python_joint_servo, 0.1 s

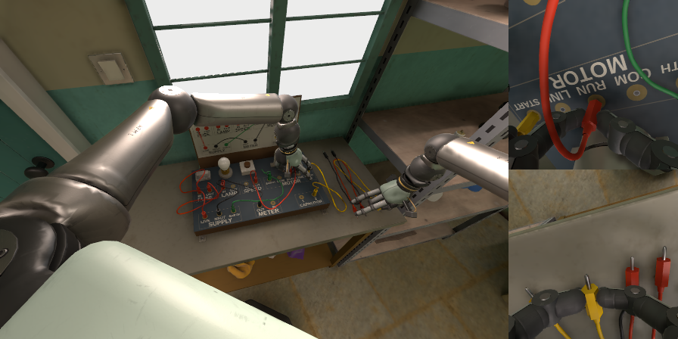R joints 86 28 -113 58 -65 17 9, 631 -255 26, -5 12 -99, -41 90 13, 8, tips 0 -15 129, 23 91 139, 0 10 130, -23 90 138. L joints 83 21 -98 74 -66 -8 61, 645 88 70, 20 -12 -97, -15 98 -15, 5, tips 0 10 142, 23 -79 145, 0 -12 146, -23 -78 145. Torso joints 781. Base. Head 22 50. Camera 125 28 684, 59 24 -77, 38 -93 0
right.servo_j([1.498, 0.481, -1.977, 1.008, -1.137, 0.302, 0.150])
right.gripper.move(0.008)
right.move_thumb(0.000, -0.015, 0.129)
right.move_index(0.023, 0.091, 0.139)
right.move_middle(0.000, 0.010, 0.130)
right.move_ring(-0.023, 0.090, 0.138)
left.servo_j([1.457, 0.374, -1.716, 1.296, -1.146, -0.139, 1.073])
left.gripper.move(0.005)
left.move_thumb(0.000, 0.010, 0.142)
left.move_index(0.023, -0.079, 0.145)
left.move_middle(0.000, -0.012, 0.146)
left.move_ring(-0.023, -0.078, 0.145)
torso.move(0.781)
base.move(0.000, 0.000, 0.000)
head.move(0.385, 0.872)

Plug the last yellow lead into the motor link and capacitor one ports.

right.servo_j([1.498, 0.476, -1.978, 0.999, -1.139, 0.307, 0.147])
right.gripper.move(0.000)
right.move_thumb(0.000, -0.014, 0.128)
right.move_index(0.023, 0.095, 0.134)
right.move_middle(0.000, 0.007, 0.129)
right.move_ring(-0.023, 0.091, 0.138)
left.servo_j([1.441, 0.368, -1.727, 1.280, -1.137, -0.139, 1.063])
left.gripper.move(0.000)
left.move_thumb(0.000, -0.014, 0.129)
left.move_index(0.023, -0.080, 0.145)
left.move_middle(0.000, 0.029, 0.119)
left.move_ring(-0.023, -0.077, 0.145)
torso.move(0.780)
